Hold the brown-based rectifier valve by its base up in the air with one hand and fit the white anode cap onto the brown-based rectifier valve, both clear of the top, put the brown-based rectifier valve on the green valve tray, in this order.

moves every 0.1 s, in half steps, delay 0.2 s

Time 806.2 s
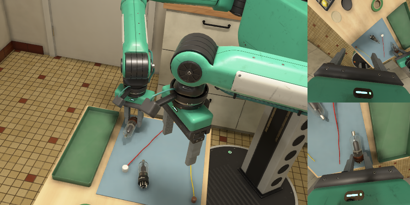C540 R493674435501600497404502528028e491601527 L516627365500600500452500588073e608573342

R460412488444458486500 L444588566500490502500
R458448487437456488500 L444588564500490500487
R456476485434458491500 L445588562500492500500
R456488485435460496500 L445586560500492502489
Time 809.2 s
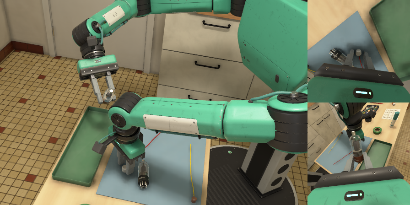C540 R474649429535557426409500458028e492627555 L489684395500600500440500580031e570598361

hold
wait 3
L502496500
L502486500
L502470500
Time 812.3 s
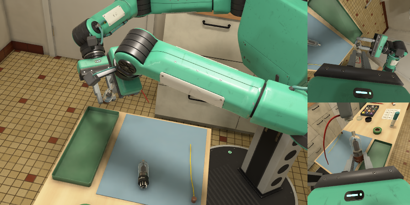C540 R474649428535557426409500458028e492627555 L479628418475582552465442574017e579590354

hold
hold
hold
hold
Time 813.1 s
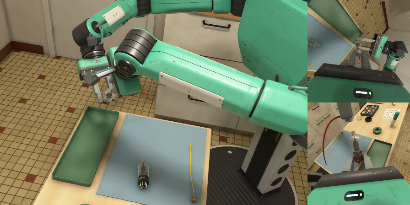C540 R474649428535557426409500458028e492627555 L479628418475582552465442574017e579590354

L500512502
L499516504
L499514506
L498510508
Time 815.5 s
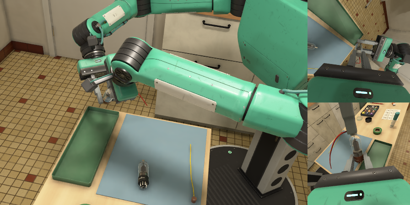C540 R474649428535557426409500458028e491627555 L477634420475582552465442574017e577593355

hold
hold
hold
L504496499500500500528
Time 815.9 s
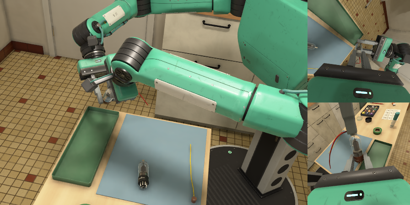C540 R474649428535557426409500458028e491627555 L477634420475581552465442574017e577593355

hold
hold
hold
L502494499
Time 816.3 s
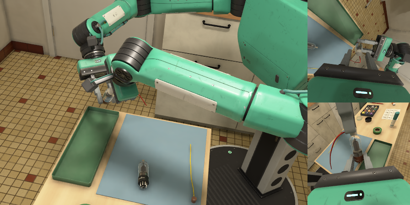C540 R474649428535557426409500458028e492627555 L477634420475581552465442574045e577593355

L507482489
L514466479
L525458467494500499500
R504498501502500500500 L539458460485500494500
R503496503506502500500 L563464446467502483500e525436500
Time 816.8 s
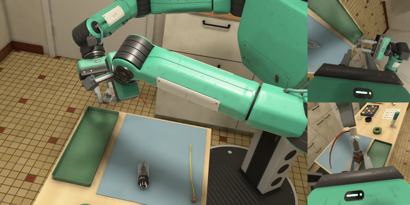C540 R474649429535557426409500458028e492627555 L478631418475582552465442574045e578591354

R502494507515506500500 L587472434449502475500
R501488513533514500500 L599474428441500473500
R501484521551522501500 L596474430441500473500
R500480523562526501500 L570480446458500479500
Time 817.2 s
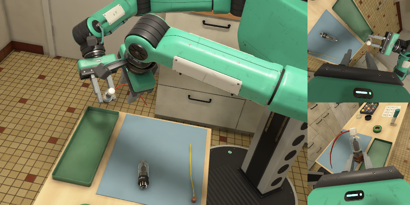C540 R474649429533561428409503460028e491625555 L491623406484593533461464584045e585579353

R499480527565532504500 L541488467475500485500
R497480528564536508500e502400443 L518496486487500493500
R496478530563538512500 L507498498495500497500
R496484530558536515500 L504498501
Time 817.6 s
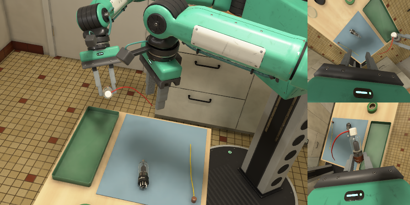C540 R474646434522586454403515482028e489607548 L505619395498600503457497590045e590569354

R495500528553534518500
R488538522538524514500
R483576516520514509500
R478602513507506504500
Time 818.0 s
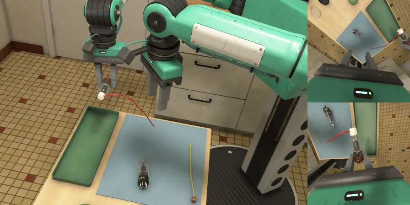C540 R472644440504599490401506514028e491590536 L506619394500600500457500590045e590568354

R477606509
R480604507500500500500
R484596506
R489566503
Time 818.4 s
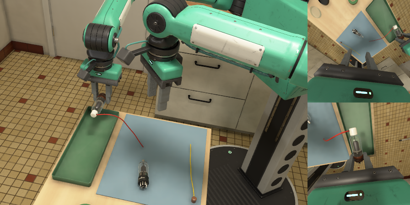C540 R468663442501600500402500521028e490597532 L506620394500600500457500590045e590568354

R495536503
R500512502
R501502502
hold
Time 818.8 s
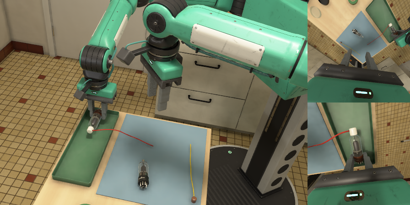C540 R465679442501600500402501521028e490605531 L506620394500600500457500590045e590568354

hold
hold
hold
R501498502
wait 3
R502502500
R502508500
R501518502
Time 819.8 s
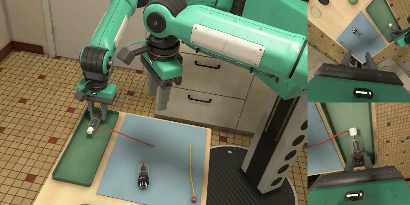C540 R465679443500600500402500521028e490606531 L506620394500600500457500590045e590568354

R501524502
R501520502
R502512500
hold
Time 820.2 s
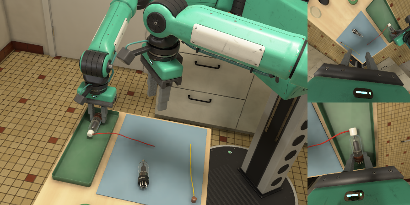C540 R464683443501600500402501521028e490608531 L506620394500600500457500590045e590568354

hold
hold
R502498500500500500500
hold
hold
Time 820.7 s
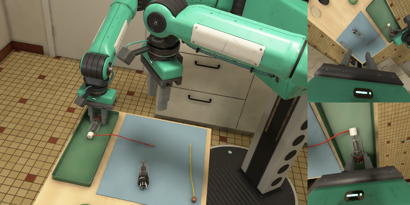C540 R464684443500600500402500521028e490608530 L506620394500600500457500590045e590568354

hold
R501498502500500500519
hold
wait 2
R502494500
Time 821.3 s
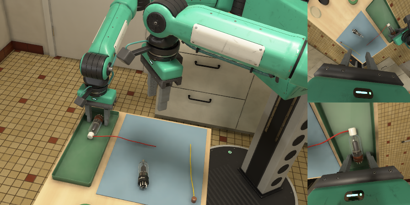C540 R464684443500600500402500521047e490608530 L506620394500600500457500590045e590568354

R502484500
R501458502
R501414502
R502380500
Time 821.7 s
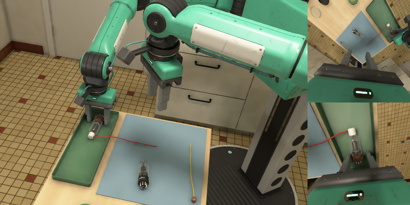C540 R464683443500600500402500521047e490608530 L506620394500600500457500590045e590568354

R502368499
R502382500
R502420500
R501458502
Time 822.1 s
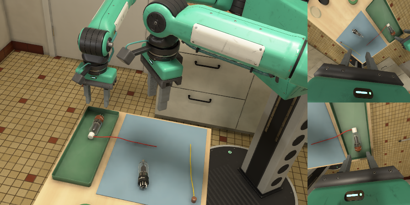C540 R464661443500600500402500521047e490597532 L506619394500600500457500590045e590568354

hold
hold
R502498500
hold
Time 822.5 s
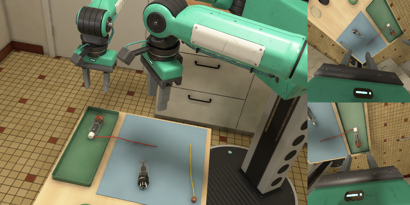C540 R464650443500600500402500521047e491592533 L506620394500600500457500590045e590568354

hold
hold
hold
hold
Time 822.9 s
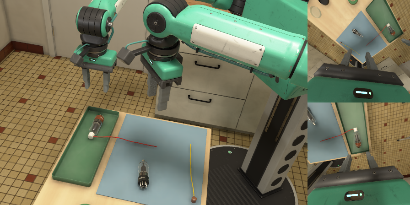C540 R464650443500600500402500521047e491592532 L506620394500600500457500590045e590568354

hold
hold
hold
hold
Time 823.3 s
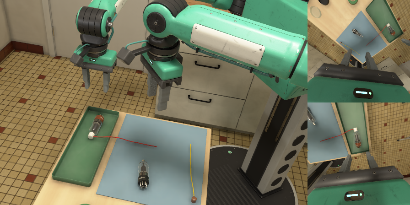C540 R464650443500600500402500521047e491592532 L506620394500600500457500590045e590568354

hold
hold
hold
hold
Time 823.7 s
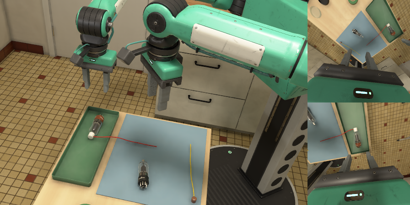C540 R464650443500600500402500521047e491592532 L506620394500600500457500590045e590568354

done
